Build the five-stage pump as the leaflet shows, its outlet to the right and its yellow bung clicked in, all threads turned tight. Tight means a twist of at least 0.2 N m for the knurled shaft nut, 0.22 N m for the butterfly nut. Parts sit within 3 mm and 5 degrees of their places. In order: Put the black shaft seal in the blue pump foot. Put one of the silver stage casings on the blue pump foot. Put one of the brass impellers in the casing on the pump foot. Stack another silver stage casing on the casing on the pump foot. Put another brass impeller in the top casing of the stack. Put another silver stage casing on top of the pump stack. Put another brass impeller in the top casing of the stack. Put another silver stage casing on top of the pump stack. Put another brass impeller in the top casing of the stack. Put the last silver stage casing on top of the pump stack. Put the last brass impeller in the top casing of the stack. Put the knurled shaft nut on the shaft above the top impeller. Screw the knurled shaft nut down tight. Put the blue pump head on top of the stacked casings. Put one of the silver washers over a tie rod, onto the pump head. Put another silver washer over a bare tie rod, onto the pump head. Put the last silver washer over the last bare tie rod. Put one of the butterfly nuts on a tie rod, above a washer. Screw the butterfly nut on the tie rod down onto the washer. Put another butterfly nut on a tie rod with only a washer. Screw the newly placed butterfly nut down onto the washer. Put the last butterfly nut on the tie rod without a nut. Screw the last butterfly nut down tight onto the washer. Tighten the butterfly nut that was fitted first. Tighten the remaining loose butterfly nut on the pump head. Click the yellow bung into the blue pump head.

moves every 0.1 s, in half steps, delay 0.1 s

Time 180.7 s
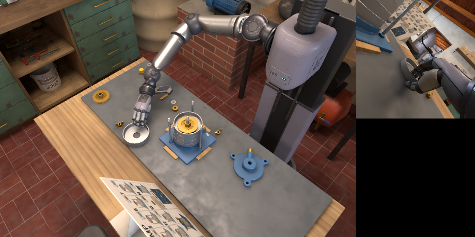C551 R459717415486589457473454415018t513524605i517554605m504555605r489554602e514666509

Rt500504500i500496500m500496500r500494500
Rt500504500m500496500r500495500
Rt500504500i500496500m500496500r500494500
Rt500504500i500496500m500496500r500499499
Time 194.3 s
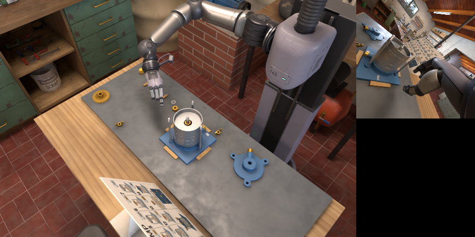C551 R475690422510592463502462407020t513516604i513562605m505537562r491534555e517651515

R404526558514582486500t500505499i500494499
R404526558512582484500t501521496i502480495m500500498r500500498
R404524558510584484500t500503500i500497500m500501500r499500500
R404524560508584482500t499495501i499507501
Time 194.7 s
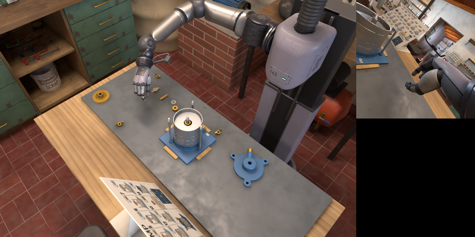C551 R460695432502594467459471414003t513528602i514549603m506536561r492534554e519652518

R404524560506584482500t499490502
R404526558502582480500r500500501
R404526558500582480500
R404526558498582480500
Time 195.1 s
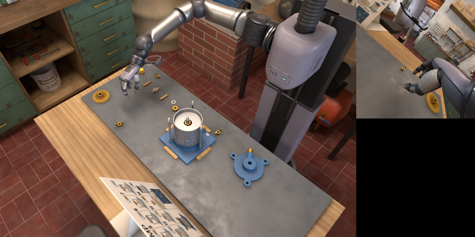C551 R446698440499595469426478436018t512518604i512561605m506537562r491534555e519652518

R402526560496584480500
R402526560494584482500
R402526560492584482500
R406526560490582484500e464502450
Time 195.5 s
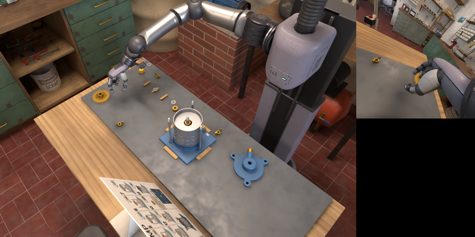C551 R431703450495594467404487476019t512517604i512561605m506537562r491534555e516651514

R410524556488578486500e462504444
R424522548490568488500e466506446
R440516538492554492500e472504450
R462510524494536494500e482502466
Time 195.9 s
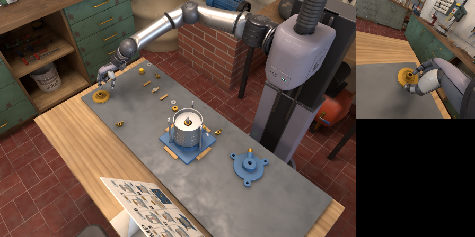C551 R417707459489593465401495516019t512517604i512561605m506537562r491534556e511651506

Re490502480
hold
hold
hold
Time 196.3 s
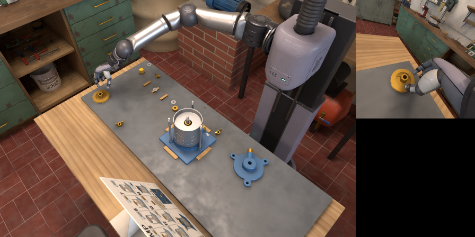C551 R413708461487592464404497528019t512517604i512561605m506537562r491534556e508651501

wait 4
R494512492502498500500
R484524486502496500500
R478534482502494500500
R478538482
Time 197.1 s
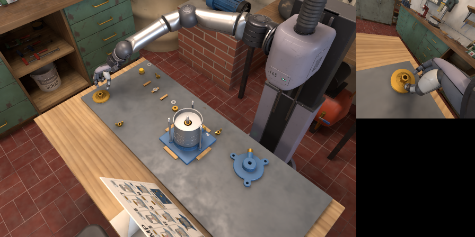C551 R411710460487593465404497527019t512517604i512561605m506537562r491534556e507653497

R486536488
R492532492
hold
R500510498
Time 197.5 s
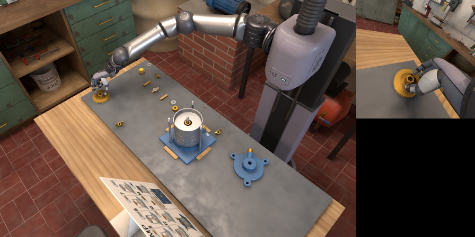C551 R409715458488593465403497525019t512517604i512561605m506537562r491534555e505655493

hold
hold
hold
Rt500505500i500497500
Ri500496500
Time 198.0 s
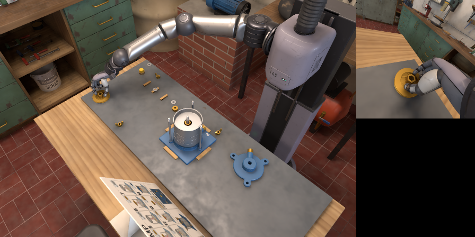C551 R408716458488593465403497525019t512517604i512561605m506537562r491534555e505655492

Rt500505500
Rt500505500i500496500
Ri500496500
R502500500t499504500
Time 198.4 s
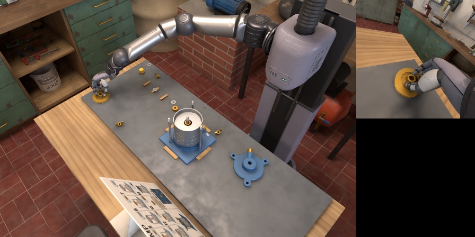C551 R408716458488593465403497525012t513522605i512557605m506537562r491534556e505655492

Rt499505500i500496501
Rt499500500i500496501
hold
Rt500506498i501495498
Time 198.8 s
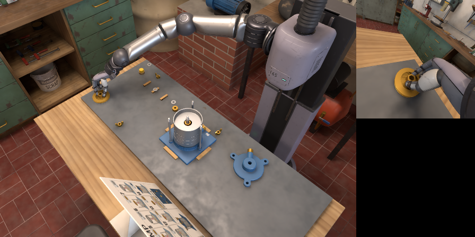C551 R408716458488593465403497525009t513523605i513554606m506537562r491534555e505655492

Rt500511497i501492497m500500498r500500498
Rt500515496i502490496m500500497
Rr500500497
Rt500512497m500500497
Rt500510497i501491497r500500498
Rt500511497i502489497m500500497r500500498
Rt500512496i502488496r500500498
Rm500500497r500500498
Rt500508498i501492497r500501498
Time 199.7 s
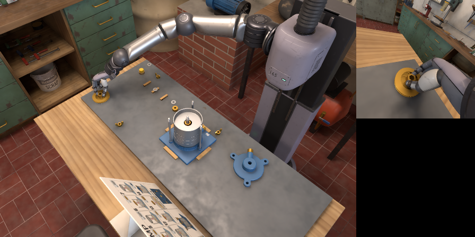C551 R408717458488593465403497525007t514526604i513553605m506537557r491534551e505655492

R502496498t499505499i500495499m500500498
R504484496500496502500m499500500
R510468492500492502500t499505499i500495499m500500501
R532450480500482500500t500505499m500500502r500500501
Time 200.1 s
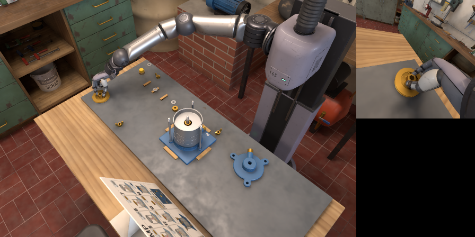C551 R408716458488593465403497524008t513525605i513554606m505537554r491535549e505655492

R558440464500472500500t501505499
R584434448500464500500
R600432436500458500500
R610432430500454500500t501506499i501494498
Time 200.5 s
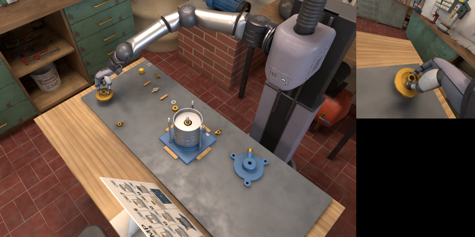C551 R417708452493593463401497510008t513525605i513554606m506537556r491535550e507651500

R614434428500452500500t501507498i501493498
R616436426500452500500
R616438426500452500500t501508498i501492498m500500499r500500499
R616438424500452498500
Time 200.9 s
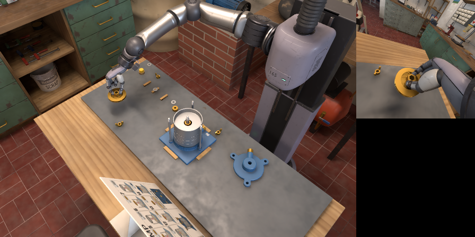C551 R434698441502593463401496485008t513525605i513554605m506537556r491535550e513650509

R616438424500454498500m500500498
R618438424500454498500r500501499
R616438424500454500500
R616440424500452500500
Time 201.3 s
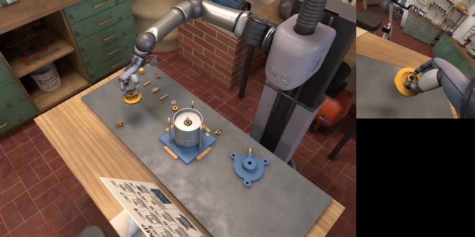C551 R455687428512593465409497458007t513525605i513554605m506537554r491536548e516649513

R616440424500452498500
R616440424500452498500
R618442422500452498500e484488480
R618446422500452500500
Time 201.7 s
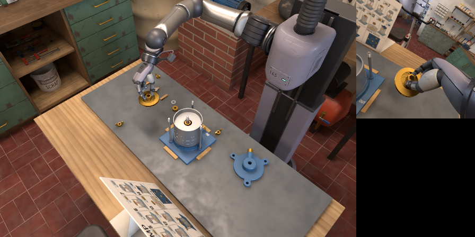C551 R470679418520593469421497439007t513525605i513553605m506537554r491536548e515647512

R618452424500450498500
R612458426500450498500
R606468430500448498500
R598486434500448500500
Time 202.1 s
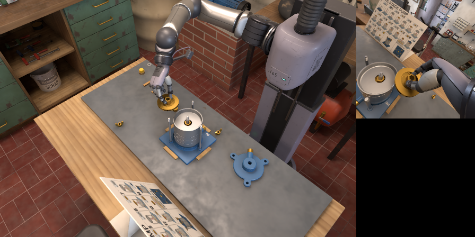C551 R489672406528593476440497420007t513525605i513553605m506537554r491536548e512645507

R586506444498450500500
R564530458498456500500
R542544472498464498500
R524538484500476498500
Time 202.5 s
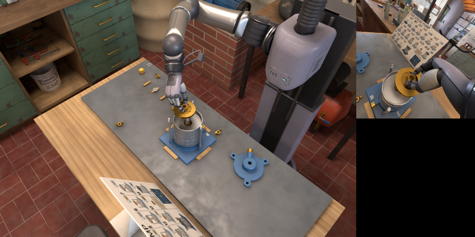C551 R501674398533593484463497407007t513525605i513553605m506537554r491536548e508642500

hold
hold
hold
R502498500
